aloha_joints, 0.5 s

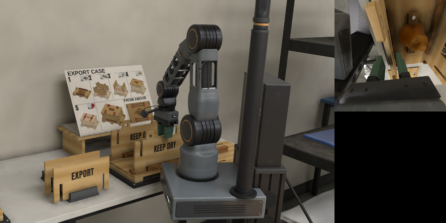R joints 71 -3 141 0 41 -102, 146 -258 182, 0 0 -100, 52 -86 0, 30. Torso joints 519. Base. Camera 405 1455 748, -15 -95 -26, -99 14 5
[1.248, -0.052, 2.467, -0.004, 0.724, -1.788, 0.32, 0.519, 0.000, 0.000, 0.000]

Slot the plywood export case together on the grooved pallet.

[1.011, -0.193, 2.349, -0.005, 0.981, -1.551, 0.42, 0.519, 0.000, 0.000, 0.000]
